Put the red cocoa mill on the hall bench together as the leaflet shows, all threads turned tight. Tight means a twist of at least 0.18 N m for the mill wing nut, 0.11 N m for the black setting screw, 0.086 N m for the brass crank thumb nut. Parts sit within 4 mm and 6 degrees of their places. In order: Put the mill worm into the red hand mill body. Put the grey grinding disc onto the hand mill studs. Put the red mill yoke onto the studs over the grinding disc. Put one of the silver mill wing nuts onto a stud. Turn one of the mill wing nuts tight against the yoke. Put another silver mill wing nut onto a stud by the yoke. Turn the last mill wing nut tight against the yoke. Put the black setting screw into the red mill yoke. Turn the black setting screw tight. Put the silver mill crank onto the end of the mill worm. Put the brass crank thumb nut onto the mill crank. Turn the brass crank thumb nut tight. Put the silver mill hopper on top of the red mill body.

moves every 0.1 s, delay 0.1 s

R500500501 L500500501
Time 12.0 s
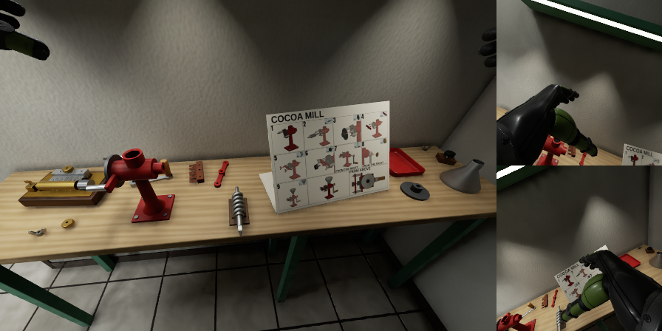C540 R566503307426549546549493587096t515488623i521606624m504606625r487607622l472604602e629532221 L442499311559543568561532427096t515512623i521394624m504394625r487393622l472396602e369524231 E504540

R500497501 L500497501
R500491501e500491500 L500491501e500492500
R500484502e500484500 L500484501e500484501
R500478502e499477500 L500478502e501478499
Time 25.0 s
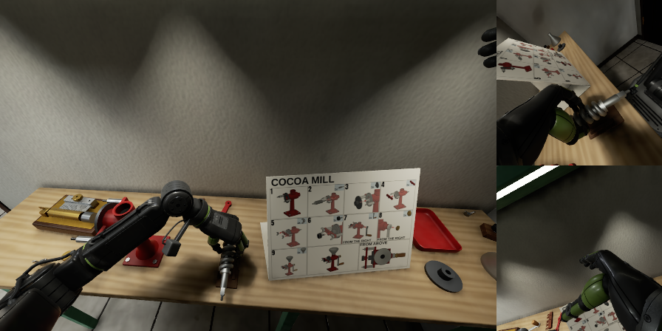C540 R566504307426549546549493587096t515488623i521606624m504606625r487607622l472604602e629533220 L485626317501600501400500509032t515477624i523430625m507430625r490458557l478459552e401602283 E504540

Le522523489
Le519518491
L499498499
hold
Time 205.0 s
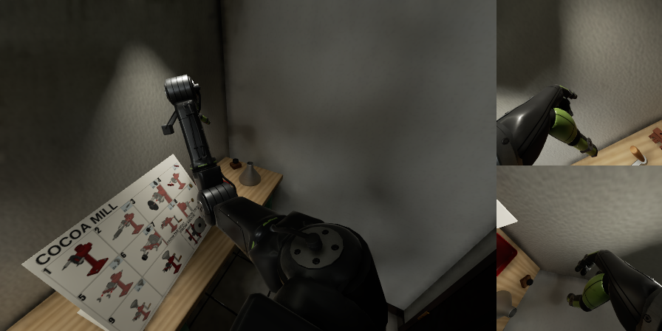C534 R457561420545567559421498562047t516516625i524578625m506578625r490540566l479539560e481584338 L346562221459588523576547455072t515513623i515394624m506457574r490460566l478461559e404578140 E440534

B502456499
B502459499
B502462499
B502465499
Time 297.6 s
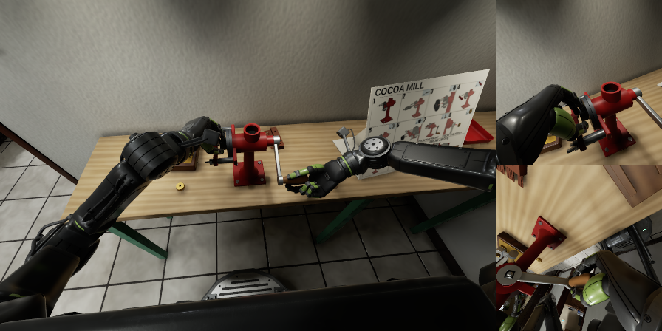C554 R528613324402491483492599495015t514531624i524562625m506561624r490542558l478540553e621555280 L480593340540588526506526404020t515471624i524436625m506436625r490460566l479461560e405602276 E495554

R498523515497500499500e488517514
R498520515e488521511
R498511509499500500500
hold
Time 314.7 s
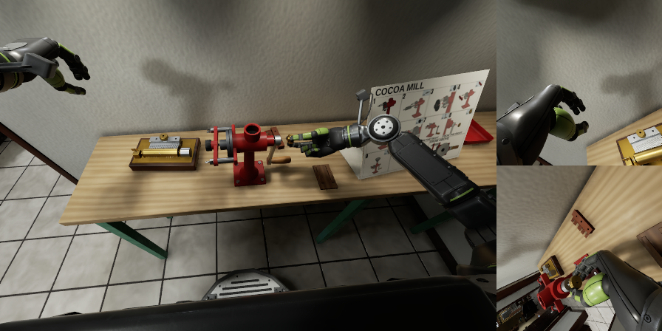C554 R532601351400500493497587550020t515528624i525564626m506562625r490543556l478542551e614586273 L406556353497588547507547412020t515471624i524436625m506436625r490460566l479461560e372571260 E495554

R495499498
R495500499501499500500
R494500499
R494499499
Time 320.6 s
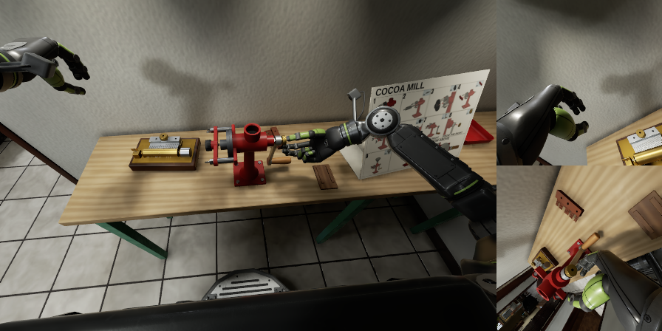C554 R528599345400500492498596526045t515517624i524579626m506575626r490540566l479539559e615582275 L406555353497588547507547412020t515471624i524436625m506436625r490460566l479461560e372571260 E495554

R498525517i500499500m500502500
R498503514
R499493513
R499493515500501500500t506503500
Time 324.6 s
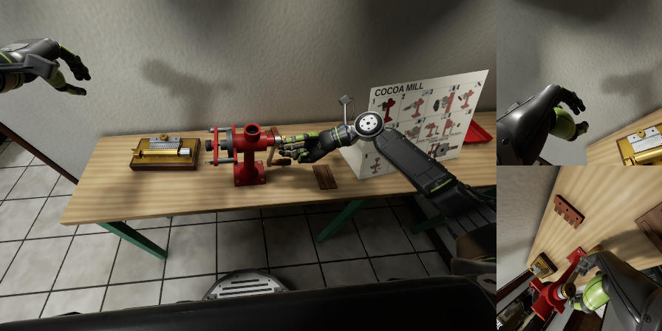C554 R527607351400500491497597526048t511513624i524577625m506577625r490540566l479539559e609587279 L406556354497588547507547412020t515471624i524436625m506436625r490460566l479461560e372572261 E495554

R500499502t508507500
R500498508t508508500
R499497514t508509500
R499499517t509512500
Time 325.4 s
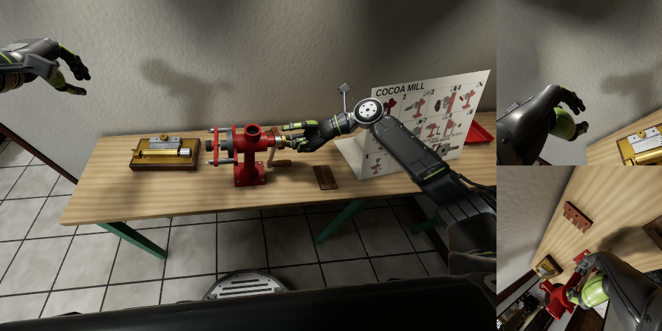C554 R527599357400500492498597526038t521523624i524577625m506577625r490540566l479539559e606586284 L406556353497588547507547412020t515471624i524436625m506436625r490460566l479461560e373572260 E495554

R502498482e512495489
R502506479t497496500
R502505476
R502501476m499494499
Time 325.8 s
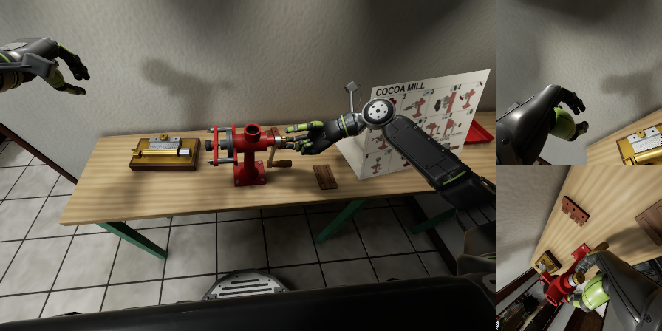C554 R528598348400500492498597526048t515517624i525581626m506579626r490540566l479539559e613582278 L406556353497588547507547412020t515471624i524436625m506436625r490460566l479461560e372571260 E495554

R501504481
R500521498i499493500m500499500
R499535514i499495500m500501500
R498523517i500499500
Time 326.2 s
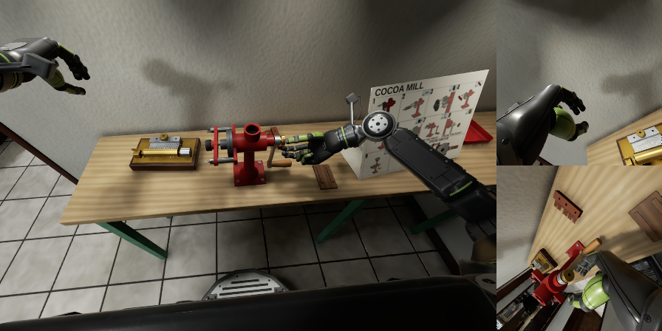C554 R528604347400500492498597526044t515517624i524577625m506576625r490540566l479539559e614583276 L406555353497588547507547412020t515471624i524436625m506436625r490460566l479461560e372571261 E495554

R499501514
R499493513
R499494515t506502500i500501500
R499498517t508506500
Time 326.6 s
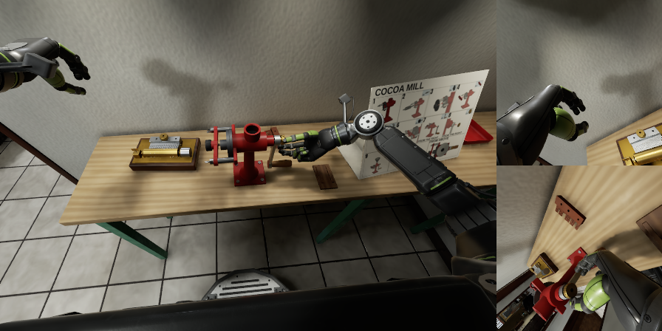C554 R527606353400499491497596526051t509511624i524576625m506577625r490540566l479539559e609587280 L406555354497588547507547412020t515471624i524436625m506436625r490460566l479461560e372572261 E495554

R499496516t508509500
R500476506t505511500
R502460495t501505500
R503473486t498500500
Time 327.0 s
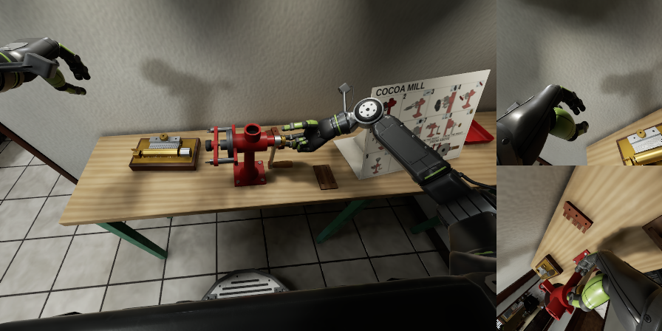C554 R527599357400499492497597526043t518519624i524577625m506577625r490540566l479539559e607585284 L406556353497588547507547412020t515471624i524436625m506436625r490460566l479461560e373571260 E495554

R502497482t497497500
R502506479m500498500
R501505476m499494499
R502501476m500493499
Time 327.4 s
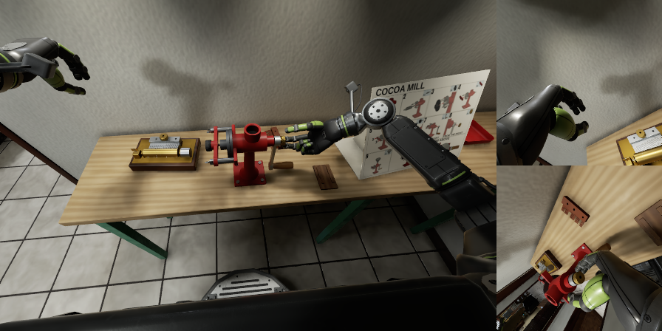C554 R528597350400500492498597526048t515517624i524579626m506581626r490540566l479539559e611583280 L406556353497588547507547412020t515471624i524436625m506436625r490460566l479461560e372571260 E495554

R501504480
R500521498i499493499m500500501
R499535514i500494499m500501500
R498523518i500499500
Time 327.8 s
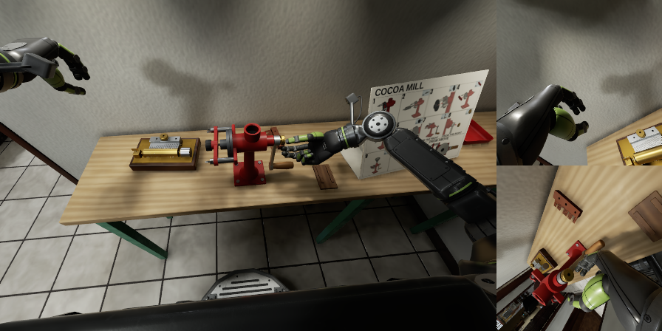C554 R528604346400500492498597526044t515517624i523577625m506576625r490540566l479539559e614584276 L406555353497588547507547412020t515471624i524436625m506436625r490460566l479461560e372571261 E495554

R498502515m500501500
R499493513
R499493514t506503500
R499497517t508506501
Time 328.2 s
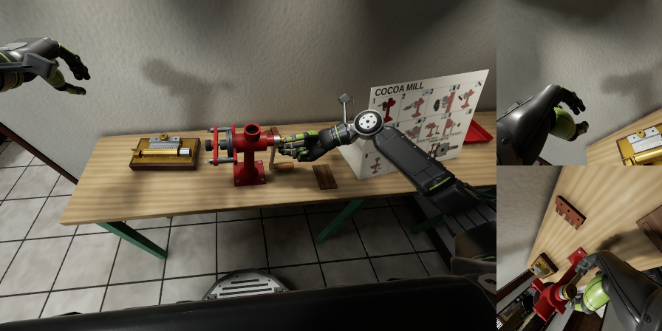C554 R527606353400499491497596526051t509511624i524576625m506577625r490540566l479539559e609587280 L406555354497588547507547412020t515471624i524436625m506436625r490460566l479461560e372572261 E495554

R499496515t508509500
R500476506t505511500
R501460495t501505500
R502474486t498500500
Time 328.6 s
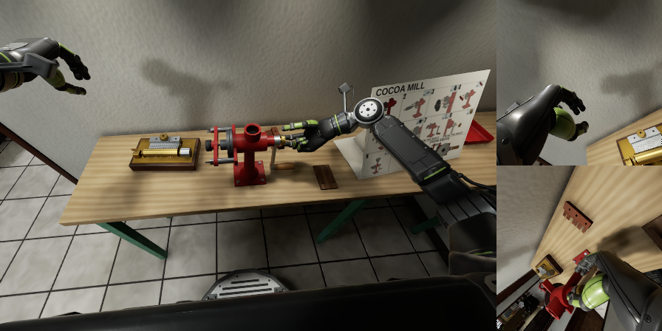C554 R527597356400500492498597526042t518520624i524576625m506577625r490540566l479539559e608584284 L406556353497588547507547412020t515471624i524436625m506436625r490460566l479461560e373571260 E495554

R502497481t497497500
R502507479
R502505477m499494499
R502501476m499493499e513493485
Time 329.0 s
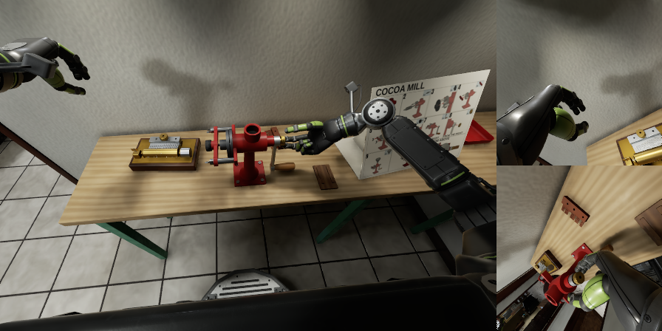C554 R528597350400500492498597526047t515517624i524579626m507581626r490540566l479539559e611583280 L406556353497588547507547412020t515471624i524436625m506436625r490460566l479461560e372571260 E495554

R501504480
R500521497i498492500m499500500
R499535513m500501500
R498523517i500499500
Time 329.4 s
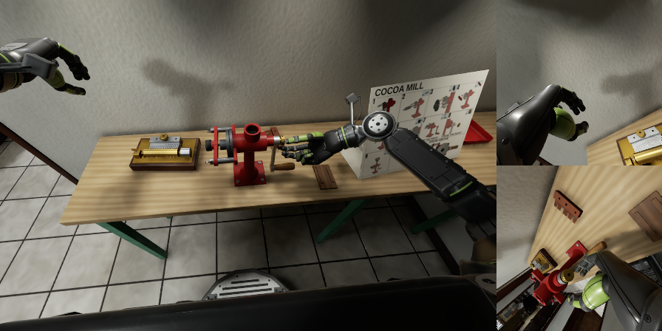C554 R528606348400500492497597526044t515517624i523576626m506576625r490540566l479539559e612586277 L406556353497588547507547412020t515471624i524436625m506436625r490460566l479461560e372572261 E495554

R499502515i501501500
R499493513
R499493515t506502500i500501500
R499495518t511502501
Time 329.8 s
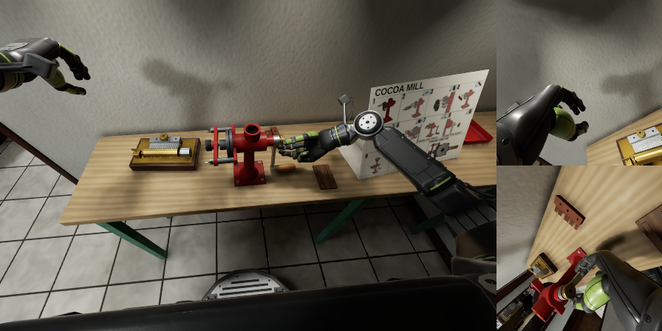C554 R527607352400500491497597526047t505514623i524576626m506576625r490540566l479539559e609587280 L406556354497588547507547412020t515471624i524436625m506436625r490460566l479461560e372572261 E495554

R499493517t515505501
R497476507t513508501
R498461496t505504500
R502474486t498500500
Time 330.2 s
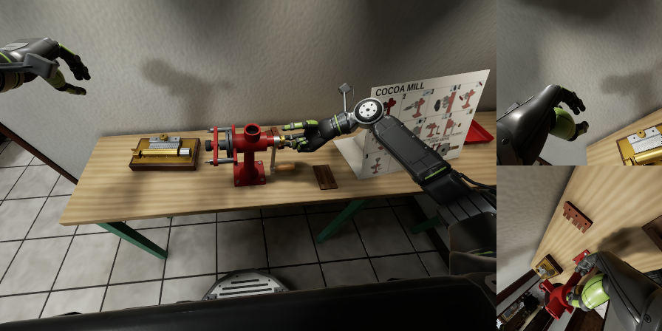C554 R527599357400499492497597526044t519518625i524577626m506576625r490540566l479539559e607586284 L406556353497588547507547412020t515471624i524436625m506436625r490460566l479461560e373572260 E495554

R503496481t496499500
R503506478t496499500
R502506475
R502501476m498493499
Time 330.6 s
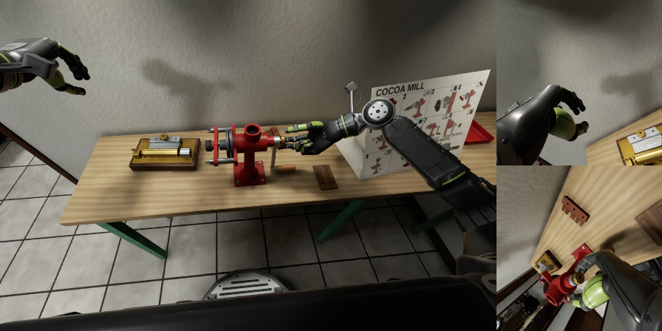C554 R528598349400500492498596526048t516517625i525581626m507580626r490540566l479539559e613583278 L406556353497588547507547412020t515471624i524436625m506436625r490460566l479461560e372571260 E495554

R501499477m499495499
R501498486i499492499m500499500
Ri499493499m501501500
R500500500i500498500
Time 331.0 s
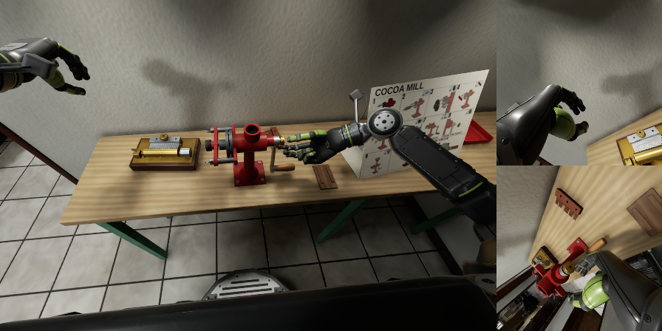C554 R528598343400500492498597526043t516517625i523575625m506576625r490540566l479539559e616582274 L406556353497588547507547412020t515471624i524436625m506436625r490460566l479461560e372572261 E495554

Ri500501500
hold
hold
Ri501501500
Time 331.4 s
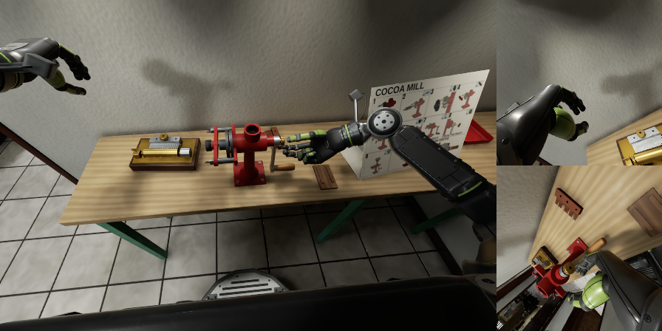C554 R528598343400500492498597526044t515517625i523576625m507577625r490540566l479539559e616582274 L406556353497588547507547412020t515471624i524436625m506436625r490460566l479461560e372572260 E495554

R500500501502500500500i501501501
R499506513513500501500
R498512526525501503500i500501500
R498509523520501502500
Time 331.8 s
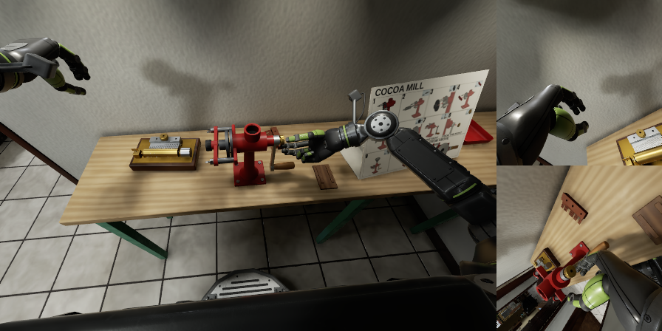C554 R528600347400500492497592538045t515517625i524578626m507577625r490540566l479539559e615583275 L406556353497588547507547412020t515471624i524436625m506436625r490460566l479461560e372572261 E495554

R499504508508500500500
R500499500
Ri500499500
hold
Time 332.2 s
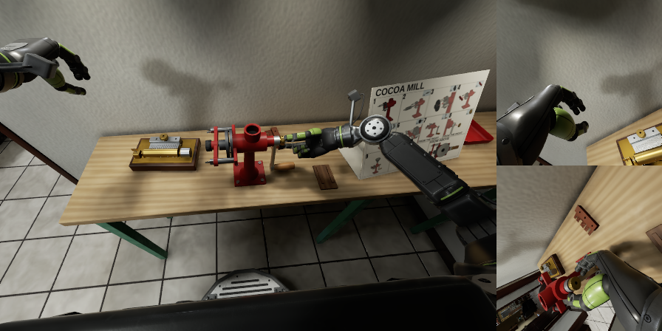C554 R528602351400500492496587550045t515517625i524577625m507577625r490540566l479539559e612587274 L406556353497588547507547412020t515471624i524436625m506436625r490460566l479461560e373572260 E495554

hold
Rt500505500i500495500m500495500
hold
Rt500505500i500495500m500495500
Rt499505500i500495500m500495500
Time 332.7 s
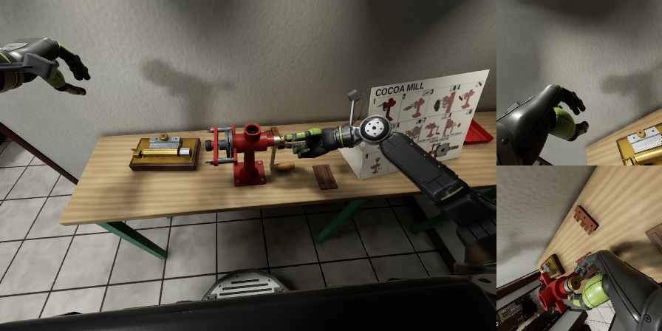C554 R528602351400500492496587550038t516520625i524573625m507573625r490540566l479539559e612587274 L406556353497588547507547412020t515471624i524436625m506436625r490460566l479461560e372572260 E495554

Ri500495500m500495500
Rt500505500i500495500m500495500
Rt500505500i500495500m500495500
Rt500505500i500495500m500495500
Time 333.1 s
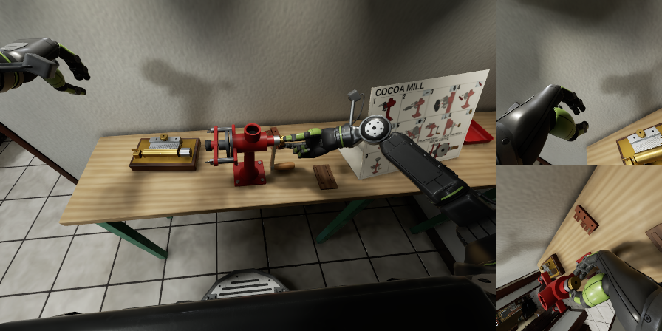C554 R528602351400500492496587550026t515526625i524567625m507567625r490540566l479539559e612587274 L406556353497588547507547412020t515471624i524436625m506436625r490460566l479461560e372572260 E495554

Rt500500499i500495500m500495500
Ri499500500m500498500
Rt501510498i499496499m500497499l500500499
Rt502521495i499493498m499494497r500500497l500500498
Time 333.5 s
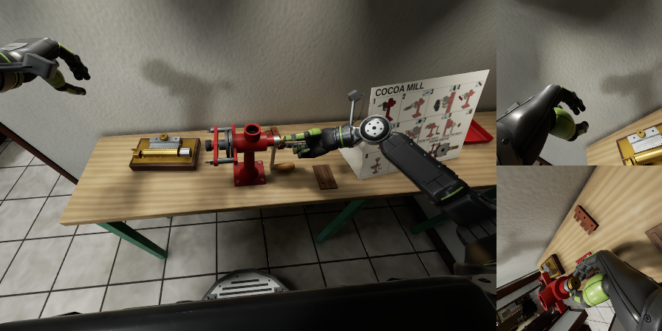C554 R528602351400500492496587549023t515526624i524564626m507563626r490540566l479539559e612587274 L406556353497588547507547412020t515471624i524436625m506436625r490460566l479461560e372572260 E495554

Rt503527491i499488496m499490495l501500497
Rt503525492m499489495r500500497
Ri498487496m500488495r500500497l501501497
Rt502523492
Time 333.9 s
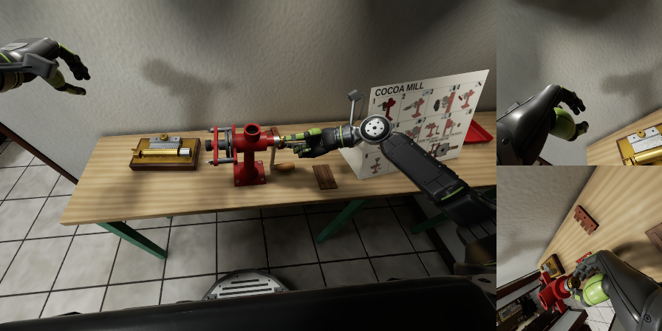C554 R528602351400500492496587550018t515530624i524564625m506563625r490540563l479539557e612587275 L406556353497588547507547412020t515471624i524436625m506436625r490460566l479461560e372572261 E495554

Rt502524492r500500497l500500498
Rt502521493i498490496m499491496r500501497l500500498
Rt502513496i499495498m499494497l500500498
hold
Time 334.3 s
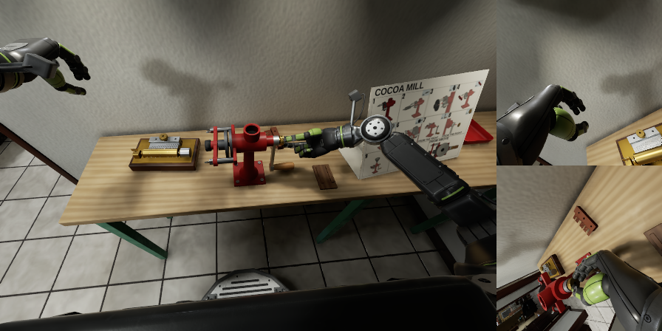C554 R528602351400500492496587549011t514534623i524559624m506561625r490540559l479540553e612587274 L406556353497588547507547412020t515471624i524436625m506436625r490460566l479461560e372572260 E495554

Rt502515495i499495499m500493497r500501499l500501499
hold
Rt503517494i499494498m500492497r500501499l500501499
hold
Rt503519493i498493498m500491496r500501499l500501499
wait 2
R497499498494500500500i499493497r500501499
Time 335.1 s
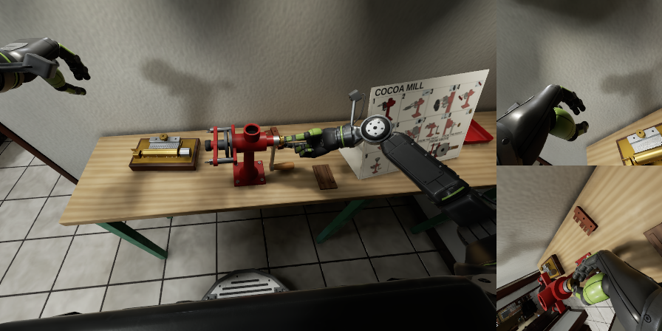C554 R528602351400500492496587549010t514535623i523559624m506561625r490542557l478542551e612587274 L406556353497588547507547412020t515471624i524436625m506436625r490460566l479461560e372572260 E495554

R497499498487500499500
R496499499484499498500
R496499499483499498500
R497499498483500499500
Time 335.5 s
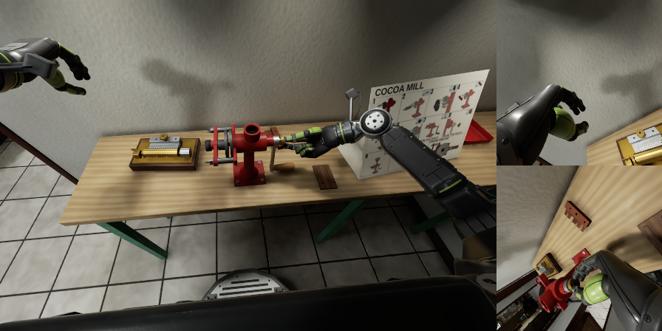C554 R528602352400500492498594533010t512535623i524558624m507561625r490543556l478542551e611586277 L406556353497588547507547412020t515471624i524436625m506436625r490460566l479461560e372572260 E495554

R497499498483500499500
R497499499483499498500
R497499499483499498500
R497499498483500498500
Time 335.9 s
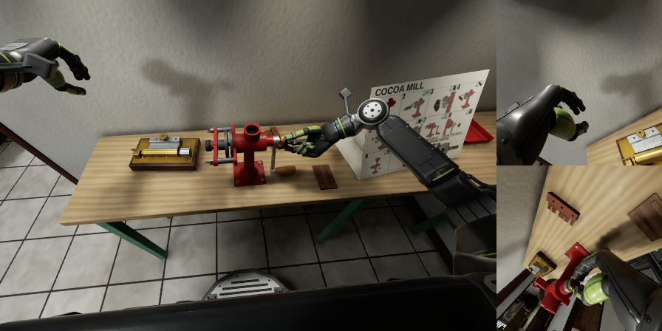C554 R528602352400500492499600505010t512535623i524558624m507562625r490543556l478542551e608584284 L406556353497588547507547412020t515471624i524436625m506436625r490460566l479461560e372571260 E495554

R497499498483500498500
R497500499483499498500
R497500499484499498500
R497499499490500499500
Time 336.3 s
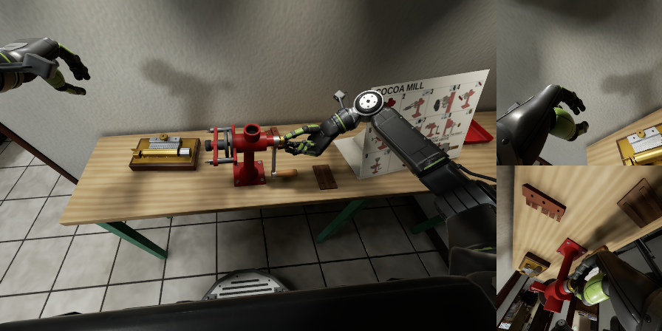C554 R528602352400500492501599484010t510535623i524557624m507562625r490543556l478542551e605583288 L406556353497588547507547412020t515471624i524436625m506436625r490460566l479461560e372572260 E495554

hold
hold
hold
hold
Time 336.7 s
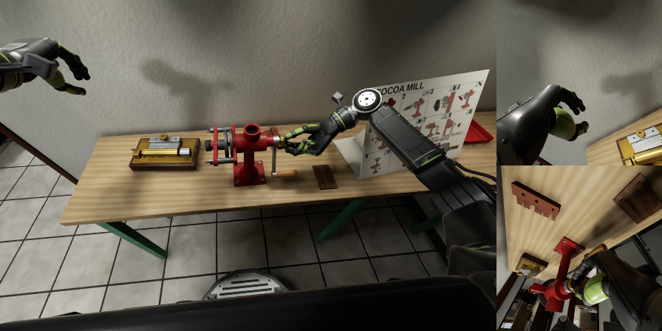C554 R528602352400500492501598478010t510535623i524557623m507562625r490543556l478542551e604583290 L406556353497588547507547412020t515471624i524436625m506436625r490460566l479461560e372571260 E495554

R497499499494500499500
R497500499488500498500
R497500499486500498500
R497500499486500499500
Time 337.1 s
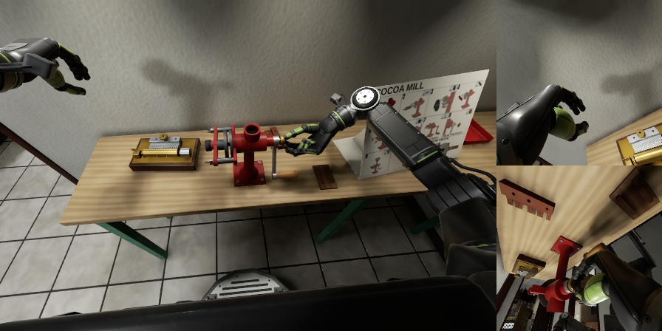C554 R528602352400500492502595468010t509535623i523557623m507562625r490543556l478542551e603582291 L406556353497588547507547412020t515471624i524436625m506436625r490460566l479461560e372572260 E495554

R497500499491500499500
hold
hold
R498499498508500501500
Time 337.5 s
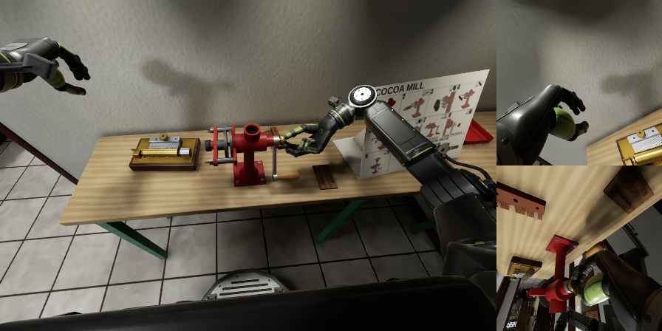C554 R528602352400500492503591458010t509535623i523557623m507562625r490543556l478542551e600582294 L406556353497588547507547412020t515471624i524436625m506436625r490460566l479461560e372572260 E495554

R498499498517500502500
R498499498521500502500e513500487
R498499499522500502500
R498499499522500501500
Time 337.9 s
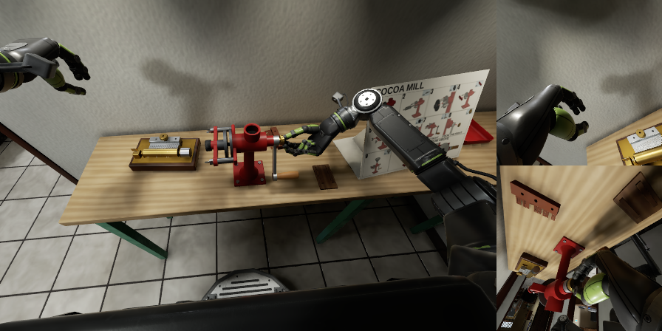C554 R528602351400499492501598482010t513534623i523558624m507561624r490543556l478542551e604582290 L406556353497588547507547412020t515471624i524436625m506436625r490460566l479461560e372571260 E495554

R498498499522501501500
R498498499522501502500
R498498499520500502500
R498498499513500501500
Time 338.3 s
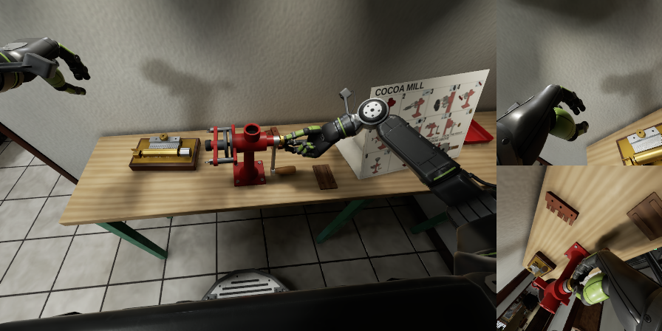C554 R528602351400500492499599514010t514534623i523558624m507561625r490543556l478542551e609583283 L406556353497588547507547412020t515471624i524436625m506436625r490460566l479461560e372571260 E495554

hold
hold
R498498499509500501500
R498498499517500502500
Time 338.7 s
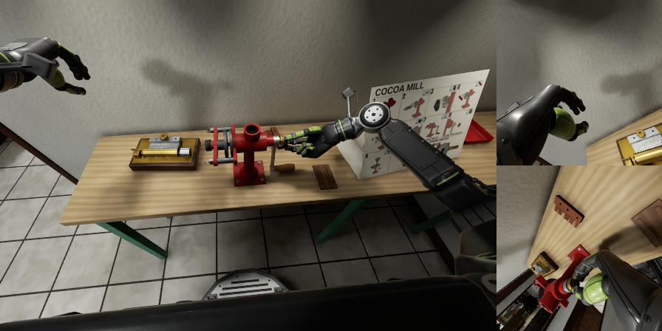C554 R528602351400500492498596526010t514535623i523558624m507561625r490543556l478542551e611584279 L406556353497588547507547412020t515471624i524436625m506436625r490460566l479461560e372571260 E495554

R498498499513500501500
hold
hold
hold
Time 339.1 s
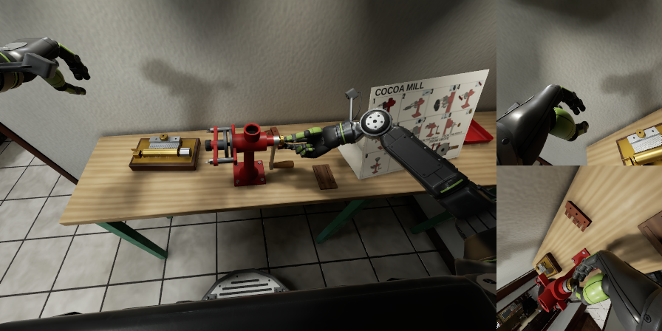C554 R528602351400500492497593537010t515535623i523558624m507561625r490543556l478542551e612585277 L406556353497588547507547412020t515471624i524436625m506436625r490460566l479461560e372571261 E495554

R499498499 L512504497499500498500
R500498499t502511496i499499500m499497498r500499502l501499501 L525509495498501495500
R500498499501500501500t501495500i500510501m500507500r500496504l501498505 L538514493497503493500
Rt501484501i501517502m500514501r500498508l500499505 L545517491497503492500
